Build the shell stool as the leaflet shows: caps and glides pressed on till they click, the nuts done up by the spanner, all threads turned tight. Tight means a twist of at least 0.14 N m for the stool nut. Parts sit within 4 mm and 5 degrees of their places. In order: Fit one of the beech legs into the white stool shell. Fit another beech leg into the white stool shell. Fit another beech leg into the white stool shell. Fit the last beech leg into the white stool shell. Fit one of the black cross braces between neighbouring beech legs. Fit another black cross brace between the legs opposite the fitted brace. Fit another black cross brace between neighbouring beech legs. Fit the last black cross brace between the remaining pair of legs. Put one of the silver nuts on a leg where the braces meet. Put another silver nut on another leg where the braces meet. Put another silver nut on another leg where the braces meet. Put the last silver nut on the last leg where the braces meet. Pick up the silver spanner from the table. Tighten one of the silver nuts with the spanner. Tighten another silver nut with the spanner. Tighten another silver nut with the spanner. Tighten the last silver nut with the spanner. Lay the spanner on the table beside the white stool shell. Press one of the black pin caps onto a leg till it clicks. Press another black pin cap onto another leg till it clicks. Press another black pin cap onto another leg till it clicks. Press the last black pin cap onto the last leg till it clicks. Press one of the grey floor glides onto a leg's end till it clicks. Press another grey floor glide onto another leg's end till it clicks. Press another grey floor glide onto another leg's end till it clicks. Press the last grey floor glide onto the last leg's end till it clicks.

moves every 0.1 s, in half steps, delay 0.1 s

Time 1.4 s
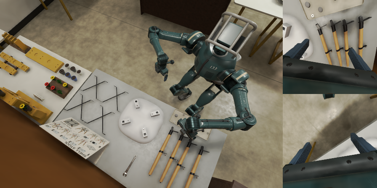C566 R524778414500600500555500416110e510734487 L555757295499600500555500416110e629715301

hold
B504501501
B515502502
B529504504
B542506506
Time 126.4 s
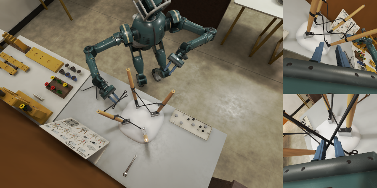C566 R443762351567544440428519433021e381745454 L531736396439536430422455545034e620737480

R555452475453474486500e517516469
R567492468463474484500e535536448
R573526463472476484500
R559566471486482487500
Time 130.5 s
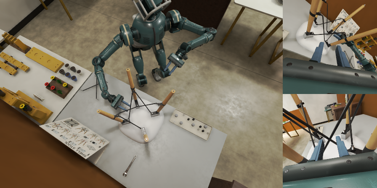C566 R456781345586511450449502414033e389763446 L531736396439536430422455545034e620737480

R431530517547512517500
R432538514555518519500
R428542519558522520500
R422542529559524519500
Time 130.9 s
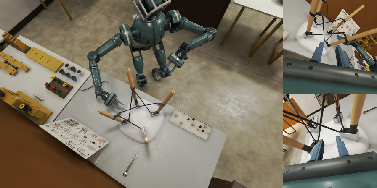C566 R441788349577540450439524425033e384752450 L531736396439536430422455545034e620737480

R418540542559526519500
R415538553558528520500
R413536561556530521500
R413532569556532521500
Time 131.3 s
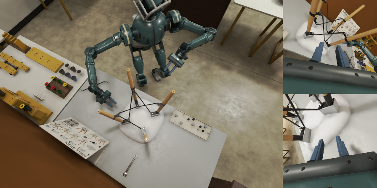C566 R422796359559570461421541454033e380746456 L531736396439536430422455545034e620737480

R412528576553532520500
R411526581553534520500
R410526589551536521500
R411524595550536522500
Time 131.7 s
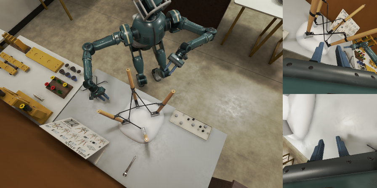C566 R403802377539590481408538493033e377741462 L531736396439536430422455545034e620737480

R413520598549536520500
R416516599546536520500
R421512599544534521500
R431508593539532519500
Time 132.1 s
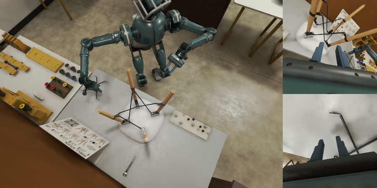C566 R384806399522597507406519530033e375735469 L531736396439536430422455545034e620737480

R443506577531528517500e496486521
R458504559523520512500e497492515
R478502531513510506500e499498505
hold
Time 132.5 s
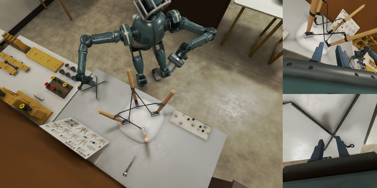C566 R372807414514596524413500549033e375733472 L531736396439536430422455545034e620737480

hold
hold
hold
hold
R502510503
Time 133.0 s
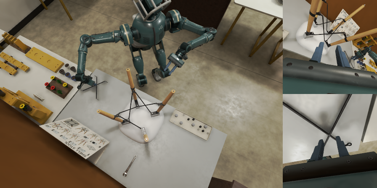C566 R372808414513596525413500549033e375733472 L531736396439536430422455545034e620737480

R504520507
R505528509
R507534508
R508538509
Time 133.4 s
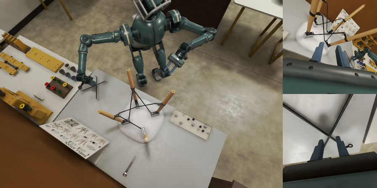C566 R373812416513596524413500549033e375733472 L531736396439536430422455545034e620737480

R508536509
R507528508
R503518505
R499508503
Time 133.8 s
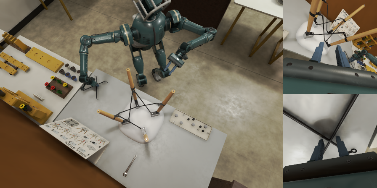C566 R375819418514596525413500549033e375734471 L531736396439536430422455545034e620737480

hold
R500500500500502500500
R500500500500502500466
hold
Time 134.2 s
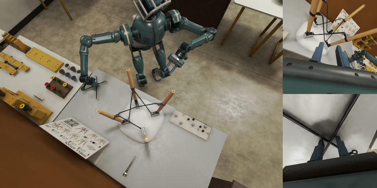C566 R375820418514596524413500550033e375734471 L531736396439536430422455545034e620737480

hold
hold
hold
hold
R500472500
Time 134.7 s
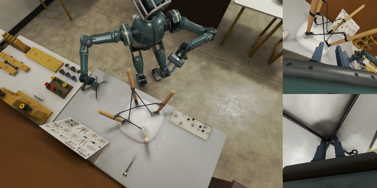C566 R375820418514596524413500550021e375733471 L531736396439536430422455545034e620737480

R503440501
R514414504500500496500
R531402510502498492500
R557404518504498486500
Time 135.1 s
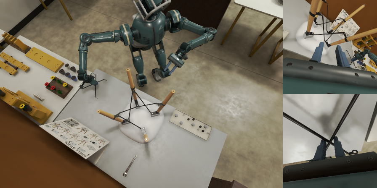C566 R377806418516596524413501550021e374728477 L531736396439536430422455545034e620737480

R580414523505498481500e498488529
R593422530508498477500
R599428531508496474500
R600430530510496473500
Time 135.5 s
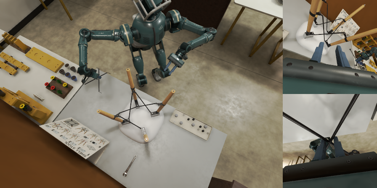C566 R394787424528592529413511548021e374725483 L531736396439536430422455545034e620737480

R603432531510496473500
R603432531510496473500
R603430531512494472500e498514492
R602428529512494472500
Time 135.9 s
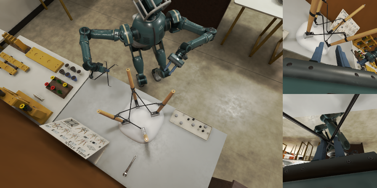C566 R419770431545581537415526546021e374726483 L531736396439536430422455545034e620737480

R599424528512494472500
R598420529515492473500
R595418529516488472500
R590414529518486471500
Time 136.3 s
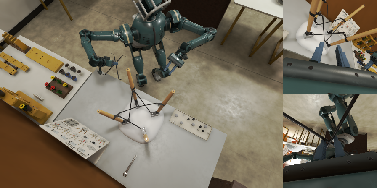C566 R438755437555569546418536545021e374730476 L531736396439536430422455545034e620737480

R586408529519484468500
R580404530519480468500
R573398532521476467500
R564394535524468465500
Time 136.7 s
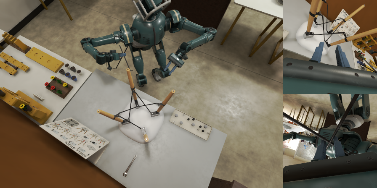C566 R456735444561549563421548539021e379741458 L531736396439536430422455545034e620737480

R552392535525462463500e563544392
R538396534524458461500e568528406
R523402533524454461500
R510412529525454463500
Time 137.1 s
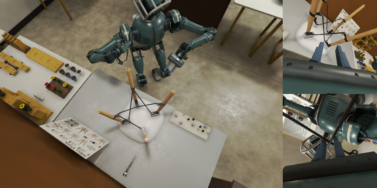C566 R466712452548521585427564525021e394748436 L531736396439536430422455545034e620737480

R500418523525454463500
R490426519525454463500
R485432513525454463500
R477440508526454464500
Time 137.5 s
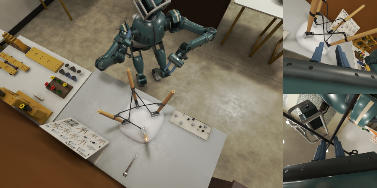C566 R465695457516494599440579514021e411752423 L531736396439536430422455545034e620737480

R473448502527454463500
R469458495528456465500
R465464488528456465500
R462474482528454465500
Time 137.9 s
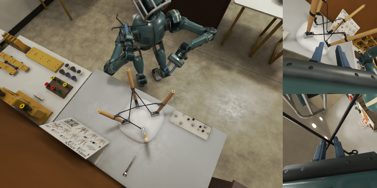C566 R459684456478475594459590514021e428757416 L531736396439536430422455545034e620737480

R461484476528454468500
R461494469528452468500e572524493
R460504463528452468500
R462510457529452470500
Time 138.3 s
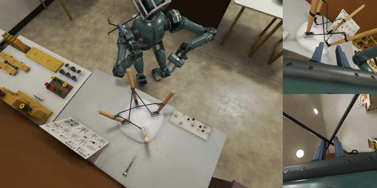C566 R450681451439468573477595523021e445762414 L531737396439536430422455545034e620737480

R461518453526452469500
R466522453524454470500
R473524453524458473500
R480522461518466478500
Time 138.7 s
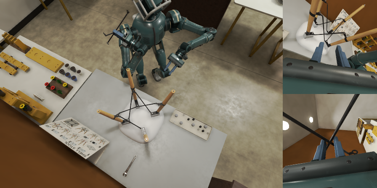C566 R442685440412474539488593535021e460767416 L531736396439536430422455545034e620737480

R486516471513474483500
R492508486508486491500
R498502497
hold
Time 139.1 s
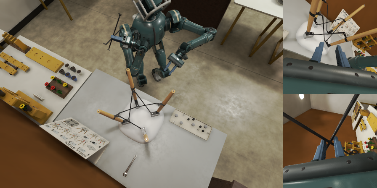C566 R439688435405481523492590542021e465768418 L531736396439536430422455545034e620737480

hold
hold
B502502500
B505505500
B509508500
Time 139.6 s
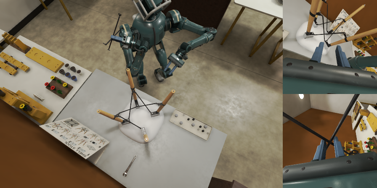C566 R440688435405481523492590542021e466768417 L532736395439536430422456545034e622737479

B513512500
R502500499 B517515500
B520518500
B523521500
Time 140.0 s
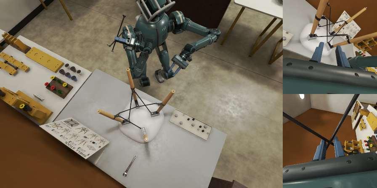C566 R449688430405481523492590542021e474768412 L540736391439536430422455545034e630737475

B526524500
B529527500
B531529500
B534531500
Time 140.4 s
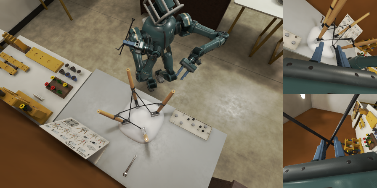C566 R464688422405481523492590542021e489768404 L556736382439536430422455545034e645737467

B536533500
B537534500
B539536500
B540537500
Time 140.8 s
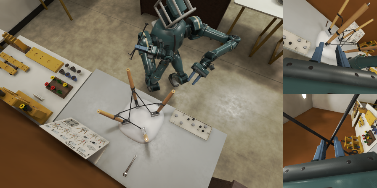C566 R483688411405481523492591542021e509768394 L575736372439536430422456545034e665737456

B541538500
B542538500
B542538500
B542538500
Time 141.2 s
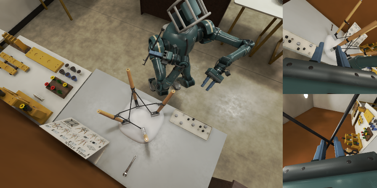C566 R505688399405481523492590542021e531768382 L597736360439536430422455545034e687737444

B541538500
B541538500
B539536500
B538534500
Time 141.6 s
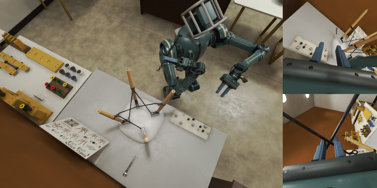C566 R527688387405481523492590542021e553768370 L619736348439536430422455545034e708737432

B536533500
B534531500
B531529500
B529526500
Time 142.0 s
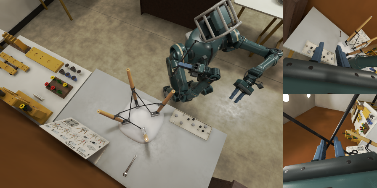C566 R545688377405481523492590542021e571768360 L637736338439536430422455545034e726737422

B526524500
B523521500
B519518500
B516515500
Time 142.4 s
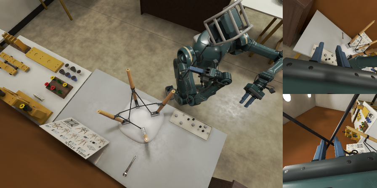C566 R558688371405481523492590542021e583768353 L649736331439536430422455545034e738737416

B513512500
B510509500
B506505500
hold
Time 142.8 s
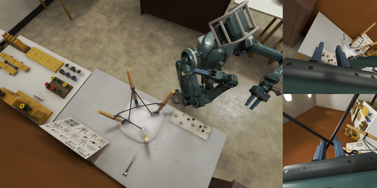C566 R563688368405481523492590542021e588768350 L655736328439536430422455545034e744737413

hold
hold
hold
R500502496502500499500
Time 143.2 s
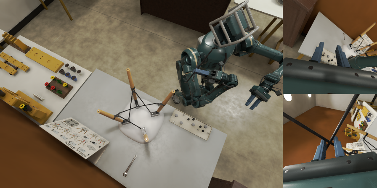C566 R563688368405481523492590542021e588768350 L655736328439536430422455545034e744737413

R492516477508502493500
R483532454514504485500e513522511
R473548433523508480500e522530518
R465560419530508476500e533534525
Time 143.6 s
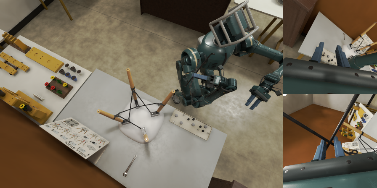C566 R559694359404488525502586551021e590772352 L655736328439536430422455545034e744737413

R456564412536508475500e523526519
R452564412539510475500e519514512
R443568417541510474500e514510508
R440570424541510474500e499506503
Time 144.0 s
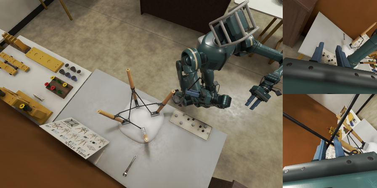C566 R548709340405498531523566572021e595777356 L655737328439536430422455545034e744737413

R435574431539510475500
R432574438539510475500e486500496
R432574438539510475500e494490494
R434574437539508475500
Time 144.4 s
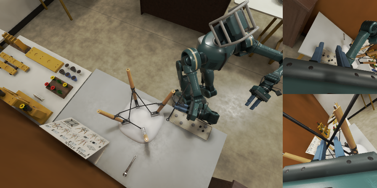C566 R533725325409505540539536585021e592776355 L655736328439536430422455545034e744737413

R431576440537508476500
R426576448535506480500
R421576471528504484500
R416576498520504486500
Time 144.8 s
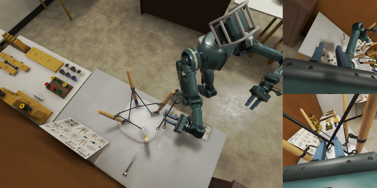C566 R517743315412508547548507588021e583775352 L655736328439536430422455545034e744737413

R415580517511504491500
R422582529504502495500
R439586530501502497500
R458588524
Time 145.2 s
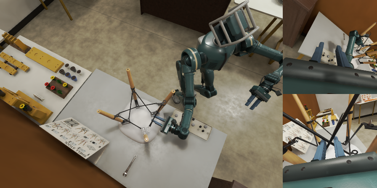C566 R501761320414510550550500587021e576784357 L655736328439536430422455545034e744737413

R477578513
R491562505
R501534502
hold
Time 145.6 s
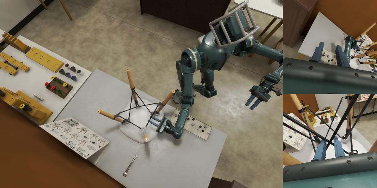C566 R498774322414509550550500587021e575790361 L655736328439536430422455545034e744737413

hold
hold
R493502500498500501500
R487504498
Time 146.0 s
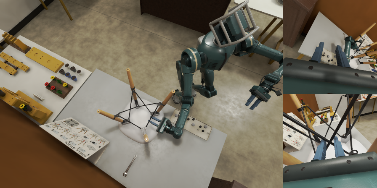C566 R497775322414510550550500587021e575790361 L655736328439536430422455545034e744737413

R490504499
hold
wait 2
R500504500
R500508500
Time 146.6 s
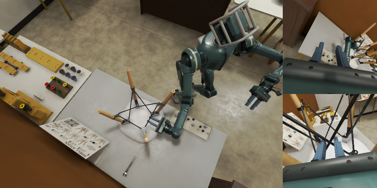C566 R496775322414510550550501587021e574790361 L655736328439536430422455545034e744737413

R500510500
R501510502
R501512502
R500512500
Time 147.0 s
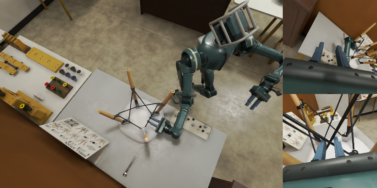C566 R496778322414510550550500587021e574790361 L655736328439536430422455545034e744737413

R500510500
R500510500501500502500
R500510500
R500500500
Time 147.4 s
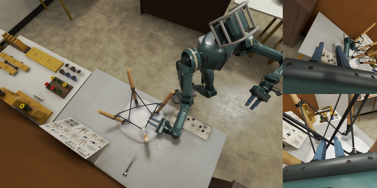C566 R496780322414509550550501587021e573791362 L655736328439536430422455545034e744737413

hold
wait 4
R500500500500500500512
R498500501
hold
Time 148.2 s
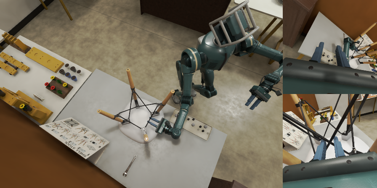C566 R496780322414509550550501587027e574791362 L655736328439536430422455545034e744737413

hold
hold
hold
R524496486
R550490474501500502500
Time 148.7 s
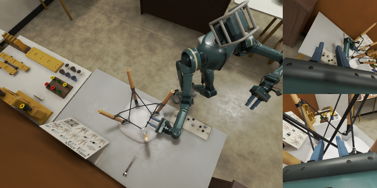C566 R498780321414509550550500587033e574790361 L654736328439536430422455545034e744737413

R559470478508502509500
R552448491518504520492
R545420506530508531500
R542400517537514541500
